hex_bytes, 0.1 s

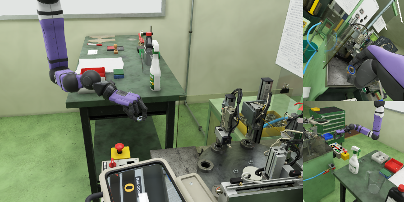R -44 508 848, 40 91 -14, 86 -42 -29, 23, tips 14 29 122, 24 68 123, 6 67 123, -8 29 65, -17 31 57. Base. Camera 668, 0 46 89, 100 -1 0

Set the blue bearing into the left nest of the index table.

800800800800800800E858008008008008008008008008008008008008008008008258A6770
